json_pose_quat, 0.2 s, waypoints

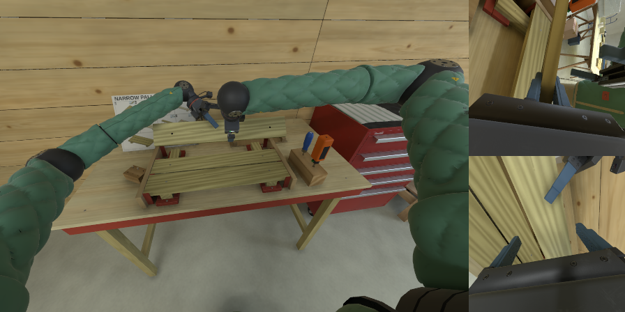R 701 -82 250, 68 -3 -73, 73 -7 68, 110. L 779 -27 207, -55 -59 -59, -73 0 69, 21. Base. Head -9 39. Camera 149 -13 550, 76 -12 -64, -16 -99 0
{"right": {"position": [0.701, -0.082, 0.250], "rotation": [0.262, 0.684, 0.630, 0.258], "gripper": 0.110}, "left": {"position": [0.779, -0.027, 0.207], "rotation": [0.453, 0.706, -0.542, -0.043], "gripper": 0.021}, "base": [0.000, 0.000, 0.000], "head": [-0.156, 0.681]}

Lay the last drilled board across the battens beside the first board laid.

{"right": {"position": [0.709, -0.059, 0.239], "rotation": [0.269, 0.660, 0.648, 0.269]}, "left": {"position": [0.775, -0.023, 0.208], "rotation": [0.462, 0.704, -0.537, -0.049], "gripper": 0.000}}
